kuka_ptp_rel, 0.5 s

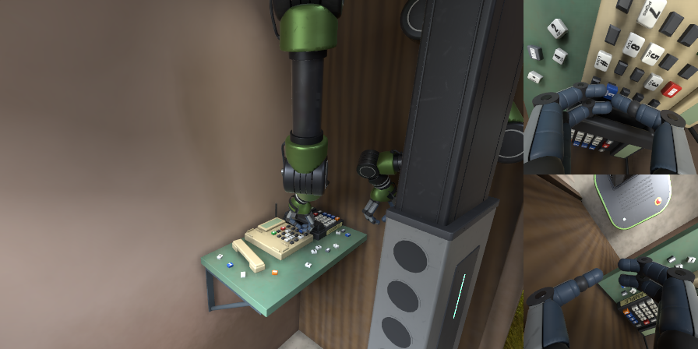R joints -18 -42 119 -31 -103 -51, 153 -255 928, 0 0 -100, 36 93 0, 18, tips 0 -18 130, 12 17 131, -12 17 130. L joints -52 6 69 -39 -62 -84, 389 -100 845, 2 -17 -98, 91 41 -5, 1, tips 0 9 128, 12 -14 131, -12 -5 128. Torso joints 826. Base. Camera -318 615 1392, 77 -56 -30, -59 -81 0

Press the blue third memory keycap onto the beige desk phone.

R: PTP_REL {A1 -0.05, A2 -0.02, A3 0.00, A4 0.02, A5 -0.01, A6 0.05}
R: GRIP(18.3)
L: PTP_REL {A1 1.18, A2 0.01, A3 0.97, A4 2.90, A5 -0.27, A6 -2.64}
L: GRIP(1.8)
L: SET_thumb({thumb_x 0.0, thumb_y 5.3, thumb_z 2.5})
L: SET_index({index_x 0.0, index_y -7.8, index_z 3.2})
